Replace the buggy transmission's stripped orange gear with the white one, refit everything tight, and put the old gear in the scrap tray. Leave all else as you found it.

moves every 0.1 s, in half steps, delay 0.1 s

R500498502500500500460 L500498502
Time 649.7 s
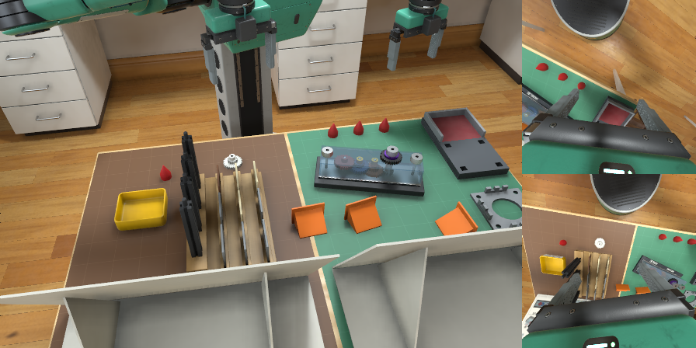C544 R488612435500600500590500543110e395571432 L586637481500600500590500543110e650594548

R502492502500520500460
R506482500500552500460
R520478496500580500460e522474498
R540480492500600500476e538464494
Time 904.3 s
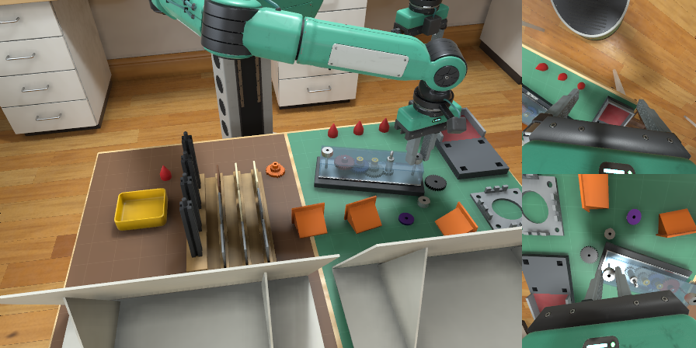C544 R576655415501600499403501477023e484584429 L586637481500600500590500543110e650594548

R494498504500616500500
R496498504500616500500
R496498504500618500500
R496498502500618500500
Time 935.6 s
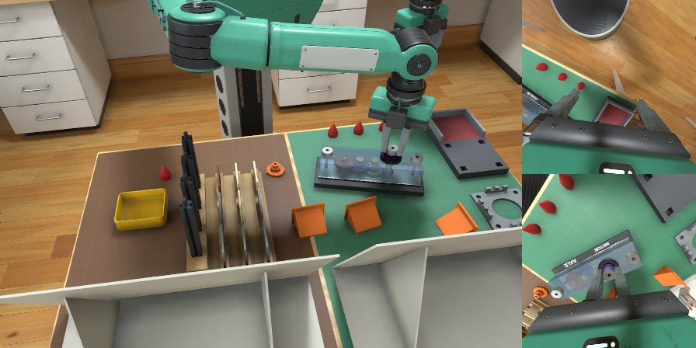C544 R563650418500600500584500446021e470586423 L586637481500600500590500543110e650594548

R496500502500610500500
R496500502500610500500
R496500502500610500500
R496500502500610500500e506488504
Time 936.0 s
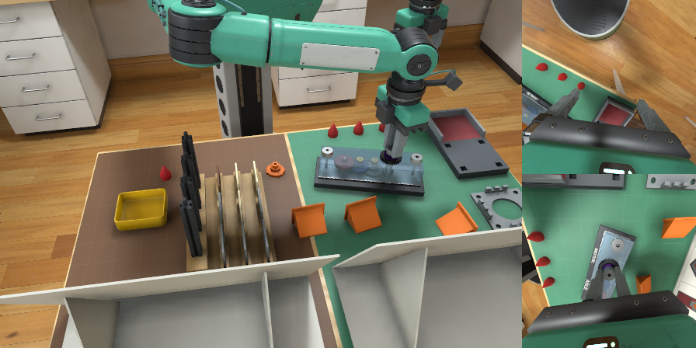C544 R563650418500600500522500402021e470584423 L586637481500600500590500543110e650594548

R496500502500610500500
R496500502500610500500
R496500502500610500500
R496500502500610500500
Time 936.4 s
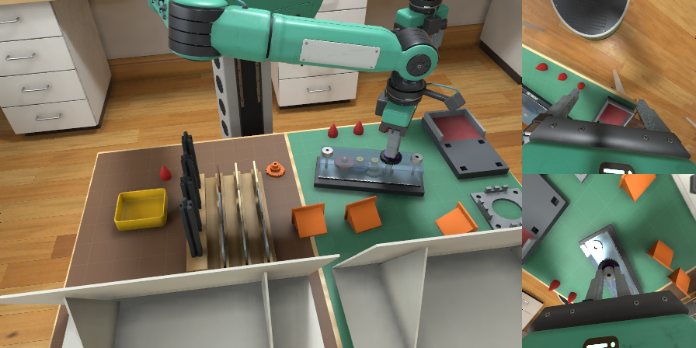C544 R563650418500600500446500416021e471581424 L586637481500600500590500543110e650594548

R496500502500610500500
R496500502500610500500
R496500502500610500500e508482506
R496500502500608500500
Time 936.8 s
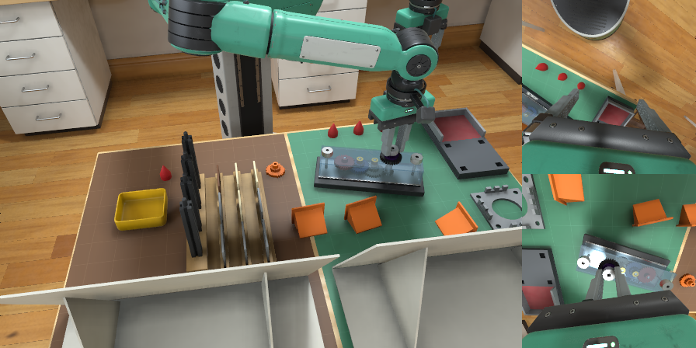C544 R563650418500600500402500479021e471579424 L586637481500600500590500543110e650594548

R496500502500610500500
R496500502500608500500
R496500502500610500500
R496500502500610500500
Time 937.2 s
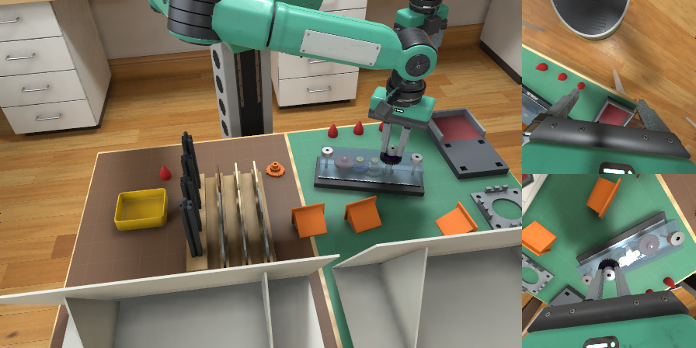C544 R563650418501600500416501554021e472575425 L586637481500600500590500543110e650594548

R496500502500602500500
R496500502500566500500
hold
hold
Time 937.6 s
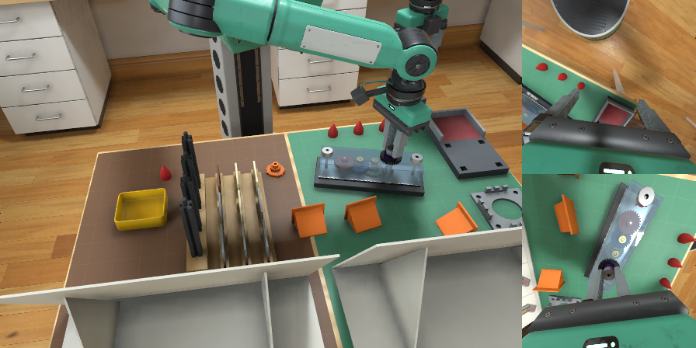C544 R563650418500600500460500592021e472572426 L586637481500600500590500543110e650594548

hold
R496500502500494500527
R496500502500480500500
R496498500500444500500
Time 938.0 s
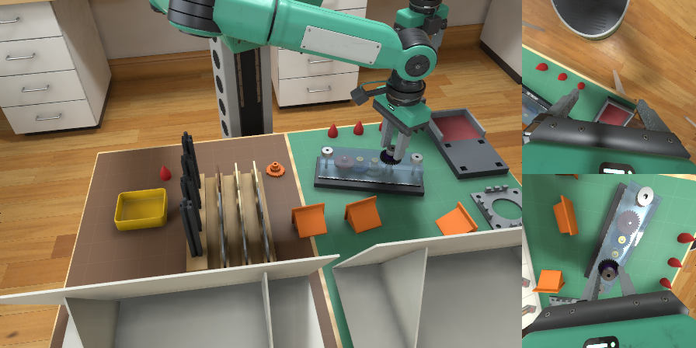C544 R563651418500600500458500591044e472572426 L586637481500600500590500543110e650594548

R498496500500408500500
R498498500500388500500
R498498502500384500500
R498498500500382500500
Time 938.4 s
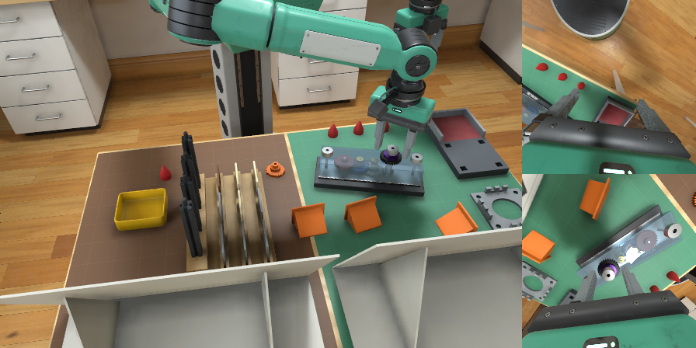C544 R563651418500600500411500546048e472575425 L586637481500600500590500543110e650594548

R498498502500384500500
R498498500500384500500e500514498
R498498502500384500500
R498498502500382500500
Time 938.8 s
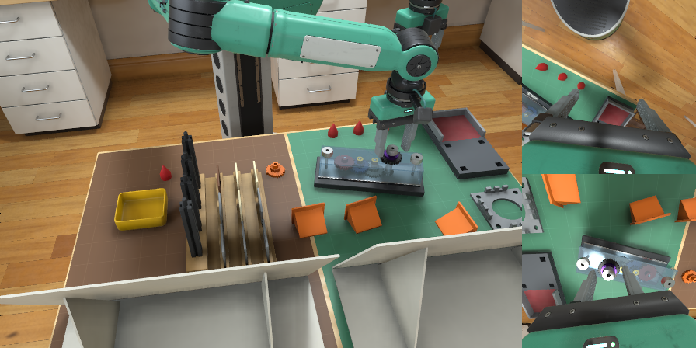C544 R563650418500600500406500465048e471579424 L586637481500600500590500543110e650594548

R496500502500384498500
R496498500500384498500
R496498500500384500500
R498498500500384500500
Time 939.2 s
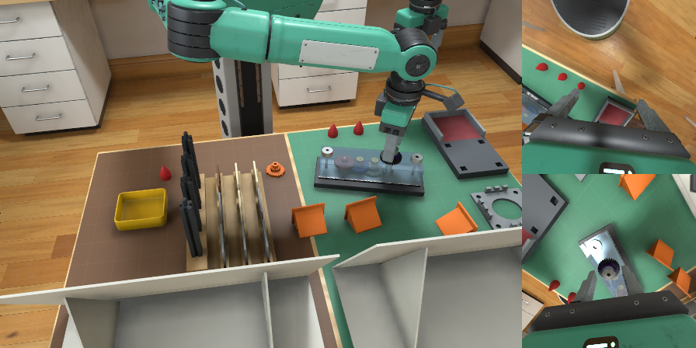C544 R563650418500600500464500407048e470582424 L586637481500600500590500543110e650594548

R500498502500384500500e504510500
R498498500500382500500
R498498502500382500500
R496498500500384500500
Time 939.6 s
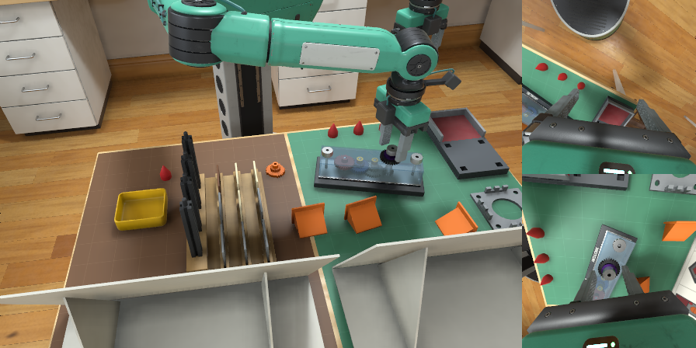C544 R563651418500600500546500411048e470584423 L586637481500600500590500543110e650594548

R498498502500384500500
R498498502500384500500
R498498502500384500500
R498498500500384500500
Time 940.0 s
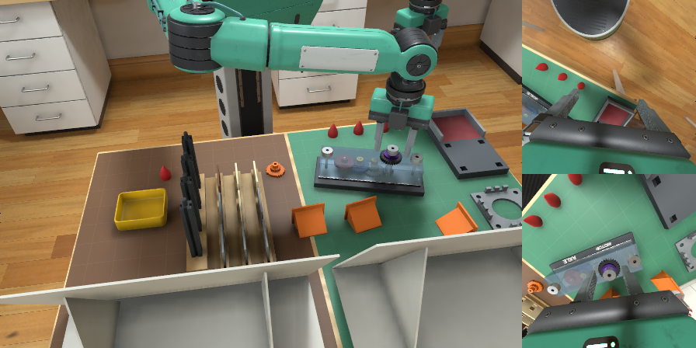C544 R563651418500600499596500474048e470586423 L586637481500600500590500543110e650594548

R498498500500384500500e502508500
R496498502500384500500
R496498502500382500500
R498500502500384502500
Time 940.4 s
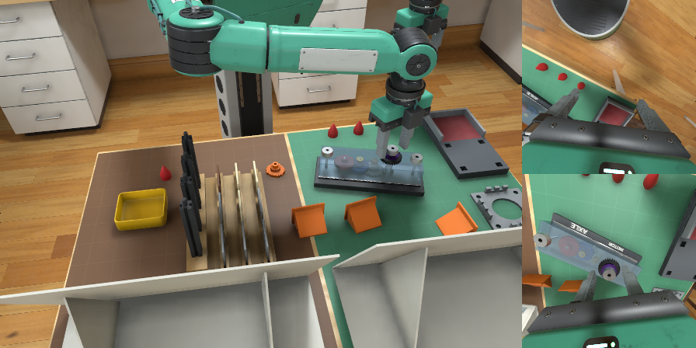C544 R563650418501600500584500554048e469588423 L586637481500600500590500543110e650594548

R498498500500392500460
R498498502500434500460
R498498500500490500462
R498498502500550500500
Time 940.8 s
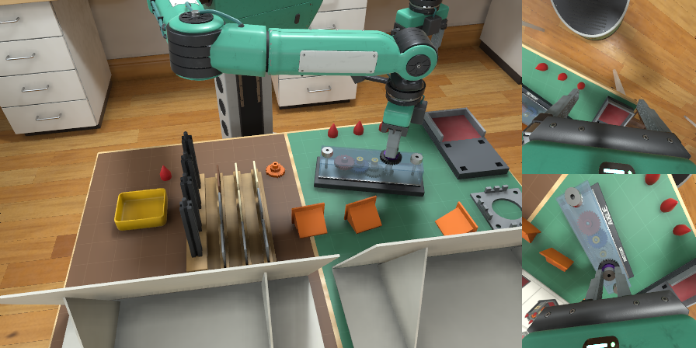C544 R563650418500600500539500592022e469589422 L586637481500600500590500543110e650594548

R498498502500594500500e502492502
R498498500500614500500
R498498500500616500500
R498498500500616500500
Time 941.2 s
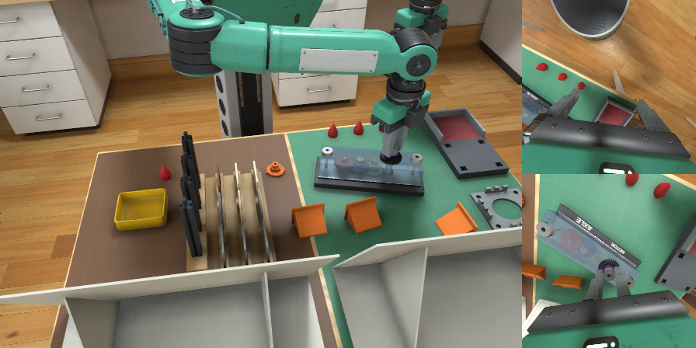C544 R563650418500600500587500550021e470588423 L586637481500600500590500543110e650594548

R496498500498618500500
R496498500498618500500e502492502
R496498500500618500500
R496498500500616500500
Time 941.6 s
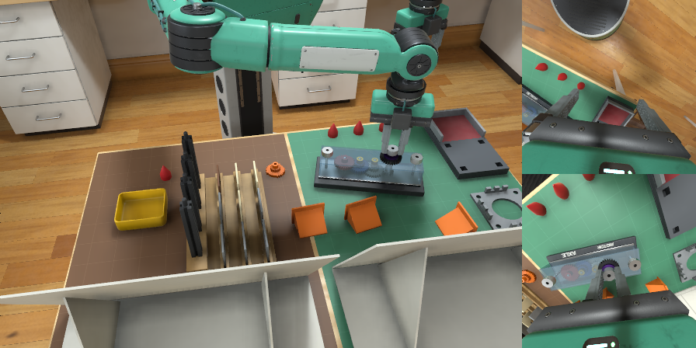C544 R563651418500600500595500468021e470587423 L586637481500600500590500543110e650594548

R496498500500616500500e504486504
R496498500500618500500
R496498500500616500500
R494498500500616500500
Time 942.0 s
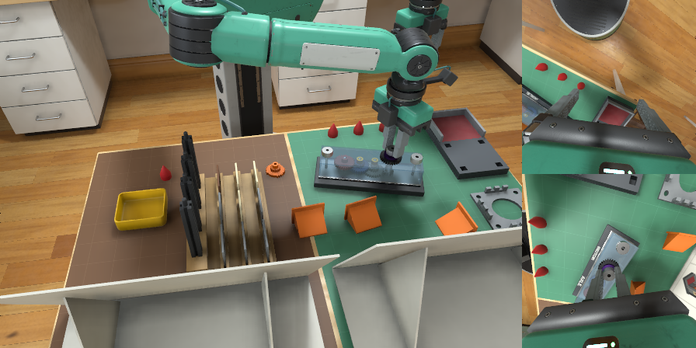C544 R563651418500600500540500408021e470584423 L586637481500600500590500543110e650595548

R494498502500616500500
R494498502500616500500
R494498502500618500500
R494498502500618500500
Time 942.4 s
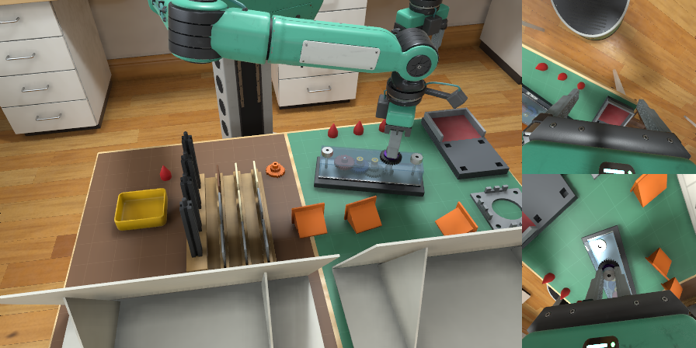C544 R563651418501600500459500409021e470582424 L586637481500600500590500543110e650595548

R494498502500616500500
R494498502500616500500
R496498502500616500500e508480506
R496498502500618500500
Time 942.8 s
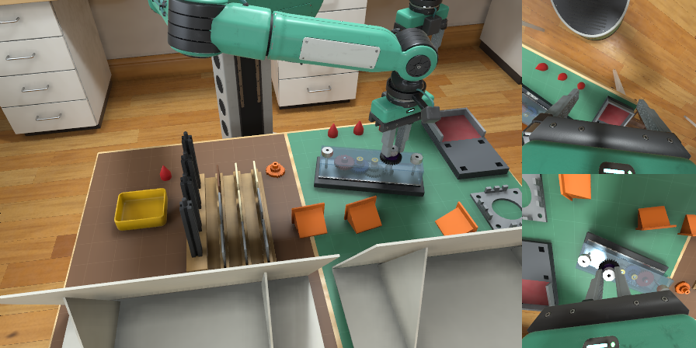C544 R563651418501600500405500470021e471580424 L586637481500600500590500543110e650595548

R496498504500616500500
R496498502500616500500
R496498502500616500500
R496498502500618500500
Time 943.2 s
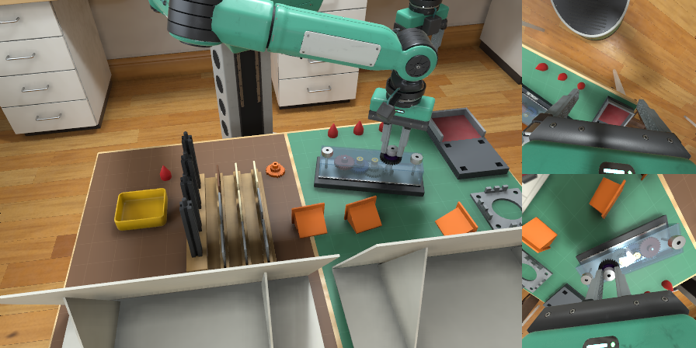C544 R563651418500600500414501550021e471576425 L586637481500600500590500543110e650594548

R496498502500610500500
R496498502500570500500
R498498502500526500500
hold
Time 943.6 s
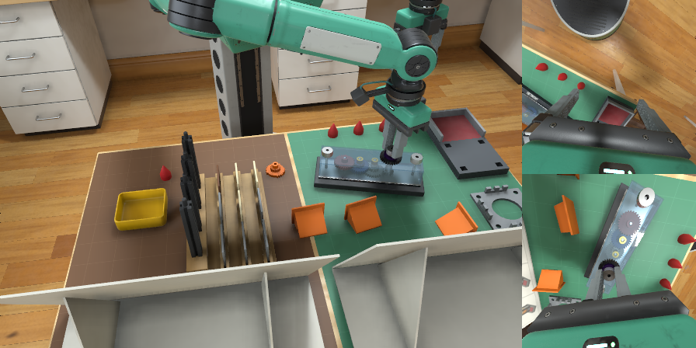C544 R563651418500600500460500591021e472573426 L586637481500600500590500543110e650594548

hold
R498498502500494500527
R498498502500482500500
R496498502500446500500
R496498500500408500500
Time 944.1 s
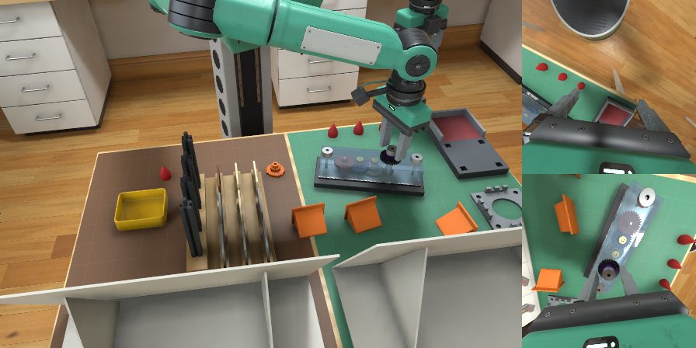C544 R563651418500600500455500589048e472573426 L586637481500600500590500543110e650594548

R496498500500388500500
R498498500500384500500
R498498502500384500500
R498498502500382500500
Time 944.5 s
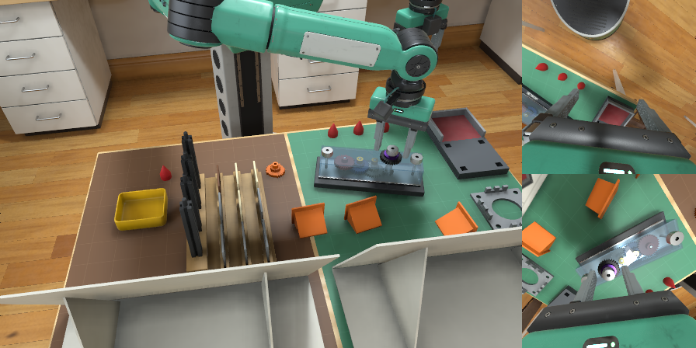C544 R563651418500600500407500536048e471577425 L586637481500600500590500543110e650594548

R498498500500382500500e500514498
R498500500500384500500
R498498502500384500500
R498498502500384500500
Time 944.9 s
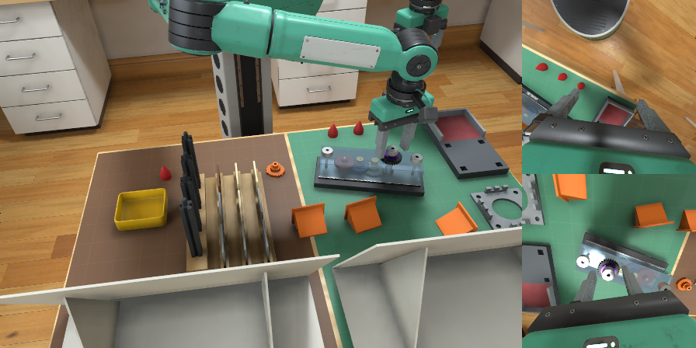C544 R563651418500600500411500454048e471580424 L586637481500600500590500543110e650594548

R496498500500384500500
R496498500500384500500
R498498502500382500500
R498498502502384500500
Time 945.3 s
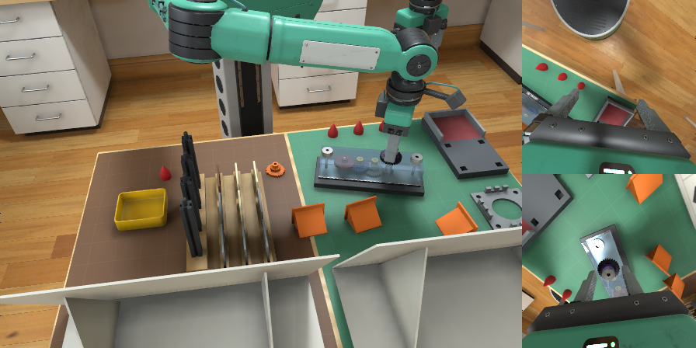C544 R563651418500600499474499403048e470583423 L586637481500600500590500543110e650594548

R498498500502384500500e502508500
R498500500500384500500
R498498502500384500500
R496498502500386500500
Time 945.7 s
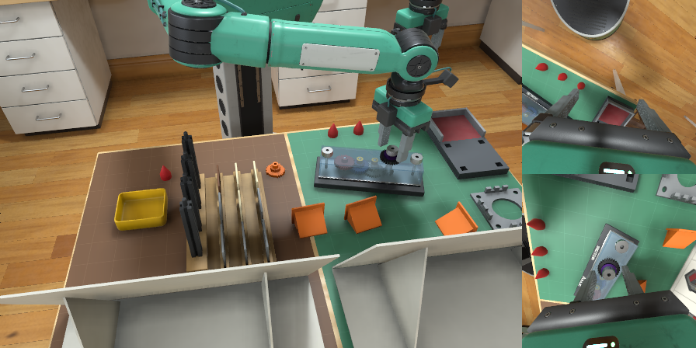C544 R563651418500600500555500416048e470584423 L586637481500600500590500543110e650594548

R498498500500384500500
R498498500500384500500
R498498502500382500500
R498498502500384500500
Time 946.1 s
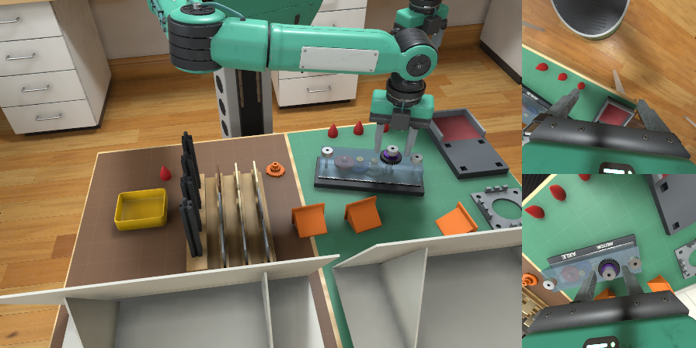C544 R563651418500600499599500484048e470587423 L586637481500600500590500543110e650594548

R498498502500386500500
R498498502500386500500
R498498502500382500500e502506500
R498498500500392502460
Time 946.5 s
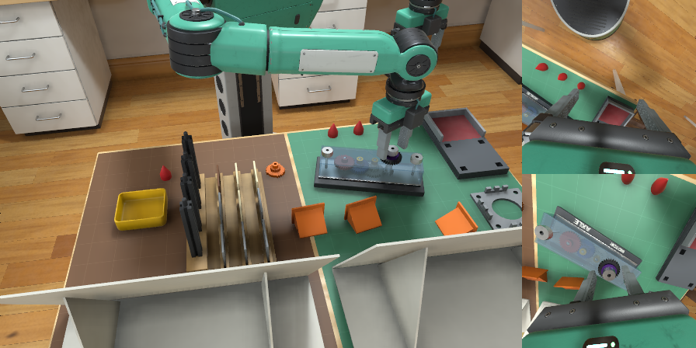C544 R563651418501600500578500563048e469589422 L586637481500600500590500543110e650594548

R496498500500436502460
R498500502500490500460
R498498502500550498477
R498498502500592498500
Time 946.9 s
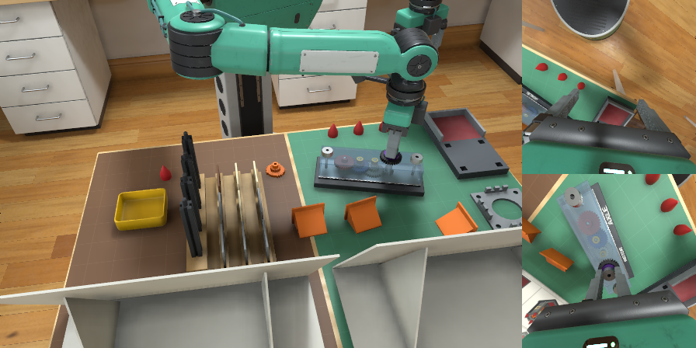C544 R563651418500600500541500591021e470589423 L586637481500600500590500543110e650594548

R498498502500612500500
R498498500500616500500e504488504
R496498500500618500500
R496498500500616500500
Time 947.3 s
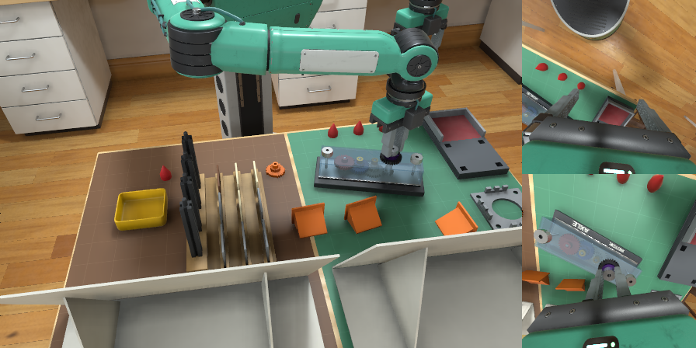C544 R563651418500600500592500540021e470588423 L586637481500600500590500543110e650594548

R496498500498616500500
R496498500498616500500
R496498500498618500500
R496498500500618500500
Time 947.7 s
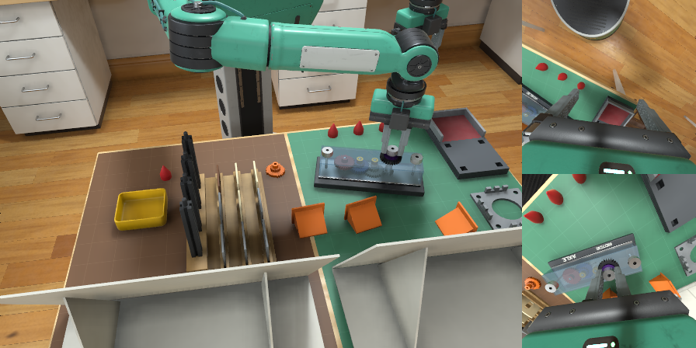C544 R563651418500600500591500459021e470586423 L586637481500600500590500543110e650595548

R496498500500616500500
R496498500498616500500
R496498502498616500500
R496498502498616500500e502488502
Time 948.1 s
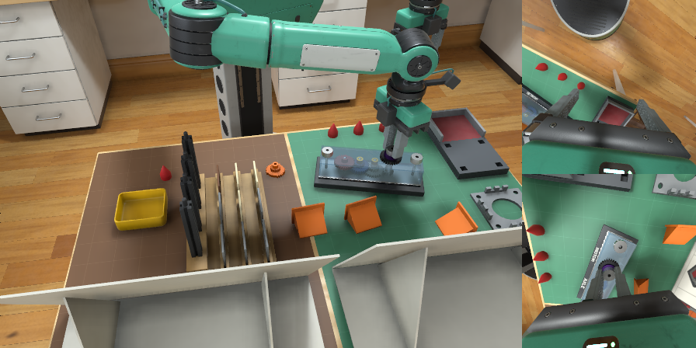C544 R563651418500600500530500405021e470585423 L586637481500600500590500543110e650595548

R494498502498616500500
R494498502498616500500
R494498502500616500500
R496498502500616500500e504488504
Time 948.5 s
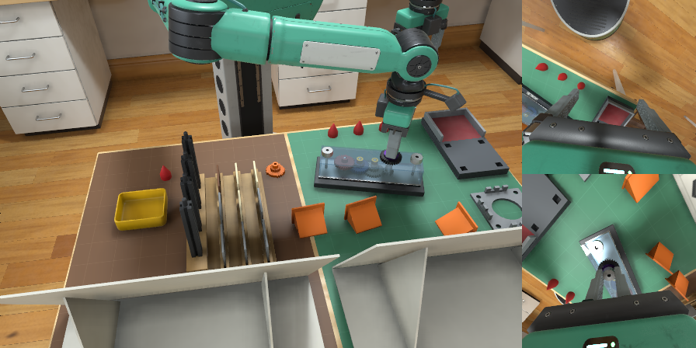C544 R563651418500600500449500414021e470582424 L586637481500600500590500543110e650594548

R496498502500616500500
R496498502500616500500
R496498502500616500500
R496498502500616500500e508484506
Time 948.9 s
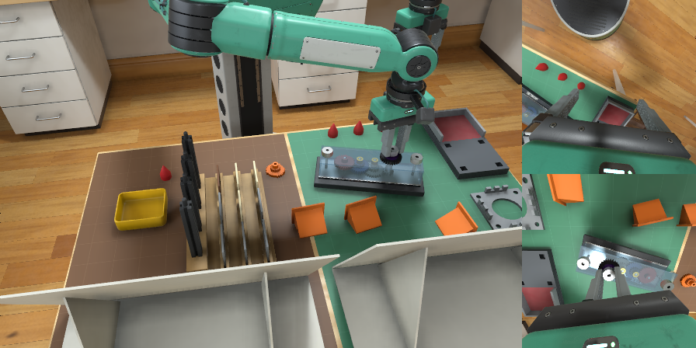C544 R563651418500600500402500480021e471579424 L586637481500600500590500543110e650594548

R496498502500616500500
R496498502500616500500
R496498502500616500500
R496498502500610500500
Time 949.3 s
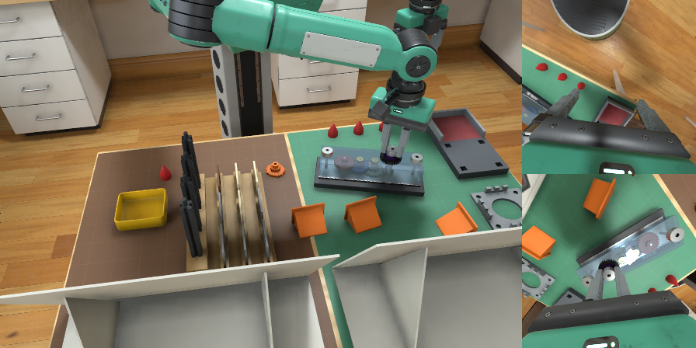C544 R563651418500600500419500559021e472576425 L586637481500600500590500543110e650594548

R496498502500570500500
R496498502500528500500
hold
hold
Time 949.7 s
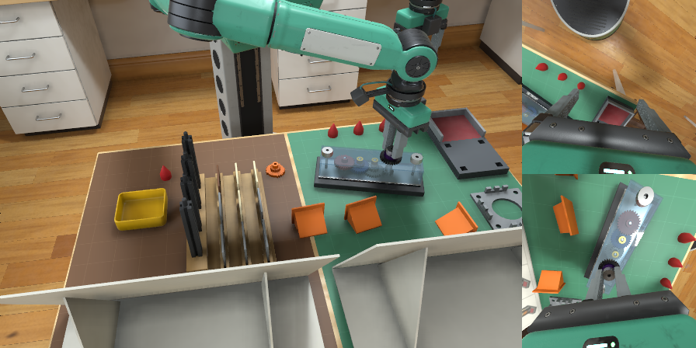C544 R563651418500600500460500592021e472573426 L586637481500600500590500543110e650594548

R496498502500492500527
R498498502500480500500
R498498502500444500500
R498498502500406500500
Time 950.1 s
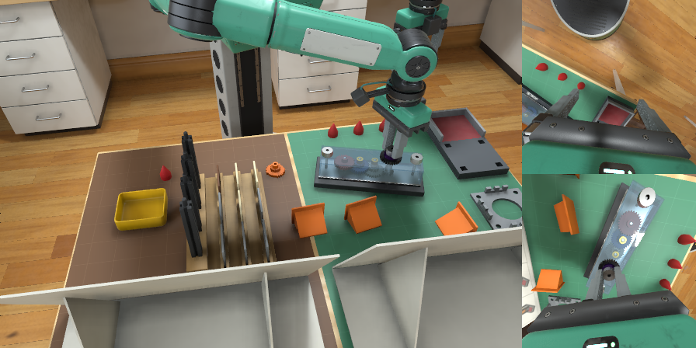C544 R563651418500600500455500589021e472574426 L586637481500600500590500543110e650594548

R496498502500386500500
R496498502500382500500
R498498502500382500500e500514498
R498498500500382500500
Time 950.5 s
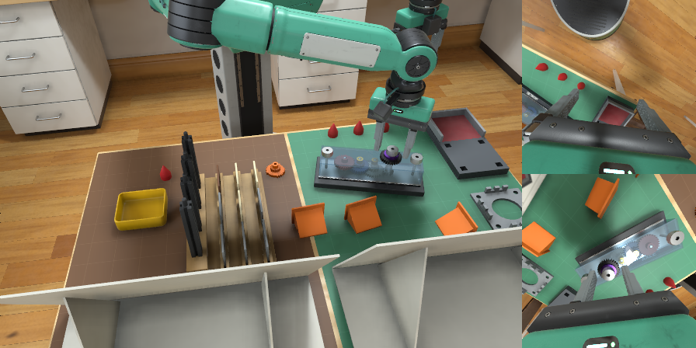C544 R563651418500600500407500537048e471577425 L586637481500600500590500543110e650594548

R498498500500384500500
R498498500500384500500
R498500500500384500500
R498498500500382500500
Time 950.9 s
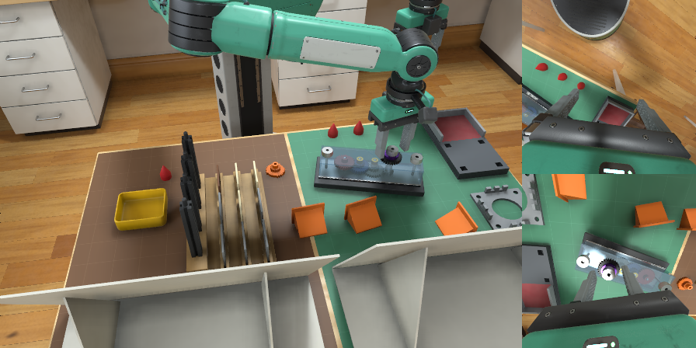C544 R563651418500600500411500455048e471580424 L586637481500600500590500543110e650594548

R496498502500382500500
R496498502500384500500
R498498502500384500500
R498498500500384500500
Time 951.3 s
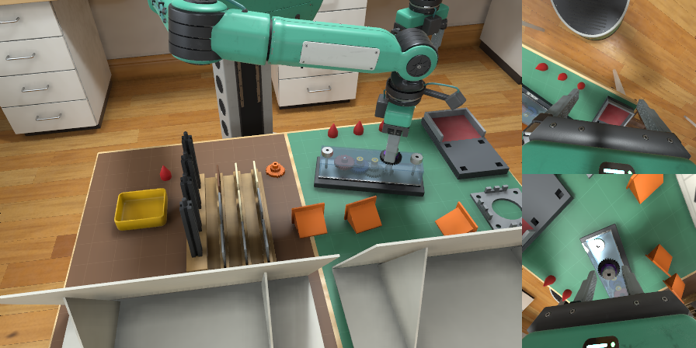C544 R563651418500600499474499404048e470583423 L586637481500600500590500543110e650594548

R498498500502384500500e502508500
R498500502502382500500
R498498502500382500500
R496498502500382500500
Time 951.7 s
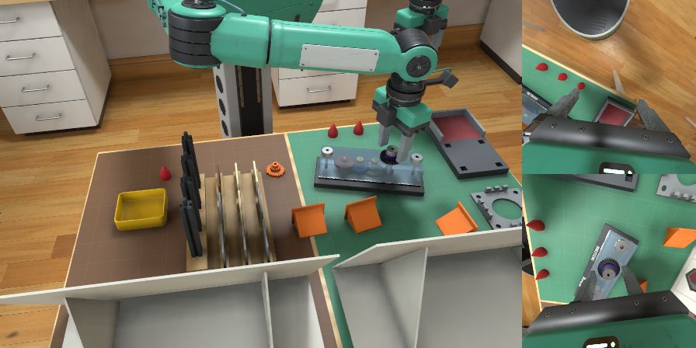C544 R563651418500600500554500416048e470585423 L586637481500600500590500543110e650594548

R498498500500384500500
R498498500500384500500
R498498502500384500500
R498498502500384500500
